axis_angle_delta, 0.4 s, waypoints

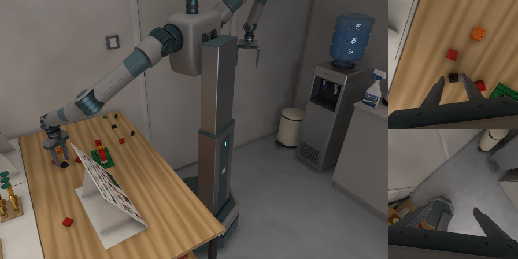R -42 -537 326, 0 0 -100, -95 -31 0, 128. L 477 649 34, 0 0 -100, 16 -99 0, 54. Base. Camera -821 1315 1030, 46 -71 -53, -84 -55 0

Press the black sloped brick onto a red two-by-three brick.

right position: 0.0 -0.1 0.0; rotation: 0.27 0.86 0.43 0.5
left position: 0.0 0.0 -1.5; rotation: 0.39 -0.10 -0.92 0.5
base: 0.0 0.0 0.0
